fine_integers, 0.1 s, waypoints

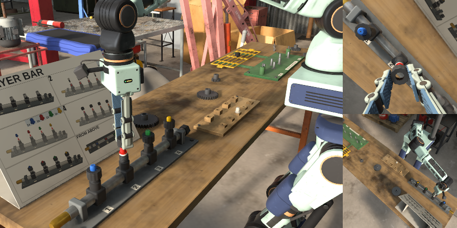R 372 515 140, -1 0 -100, 88 -47 -1, 30. Base. Camera -115 1066 528, 49 -77 -41, -84 -54 1
37249,51529,13974,-26921,-16097,117,3007,0,0,0

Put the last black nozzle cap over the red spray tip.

37440,51865,11799,-26872,-16173,87,0,-26,-41,1
